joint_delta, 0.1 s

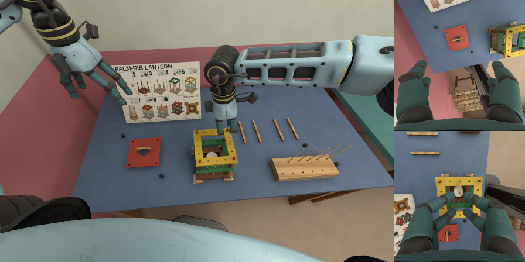R joints 106 12 -110 94 -75 83 62, 429 -26 292, -2 -17 -99, -97 -25 7, 14, tips 19 -15 131, 19 15 130, -19 15 130, -19 -14 130. L joints 103 76 -79 119 -75 109 -44, 382 311 434, 0 0 -100, 0 -100 0, 112, tips 19 66 131, 19 -66 131, -19 -66 131, -19 66 131. Torso joints 813. Base. Camera 123 14 720, 54 9 -84, 17 -98 0

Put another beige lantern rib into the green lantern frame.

R485502486507482482506499t500500500i500498500m500499500r500501500 B500500500
